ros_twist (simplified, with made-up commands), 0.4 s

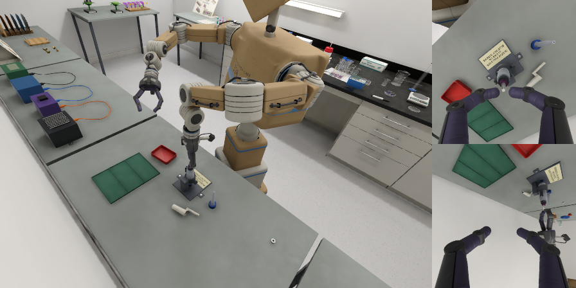R 503 -43 279, 26 83 -50, -95 30 0, 46, tips 0 -32 146, 0 31 146. L 380 199 166, 0 0 -100, 12 99 0, 14, tips 0 16 130, 0 -15 130. Base. Camera 541 752 808, -31 -66 -68, -93 35 9

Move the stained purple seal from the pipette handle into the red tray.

right_twist: {linear: {x: 0.000, y: 0.000, z: 0.000}, angular: {x: 0.00, y: 0.00, z: 0.00}}
right_gripper: {position: 0.046}
right_thumb: {thumb_x: 0.000, thumb_y: 0.000, thumb_z: 0.000}
right_index: {index_x: 0.000, index_y: 0.000, index_z: 0.000}
left_twist: {linear: {x: 0.001, y: -0.001, z: -0.043}, angular: {x: 0.00, y: 0.00, z: 0.00}}
left_gripper: {position: 0.014}
left_thumb: {thumb_x: 0.000, thumb_y: 0.000, thumb_z: 0.000}
left_index: {index_x: 0.000, index_y: 0.000, index_z: 0.000}
cmd_vel: {linear: {x: 0.000, y: 0.000}, angular: {z: 0.000}}
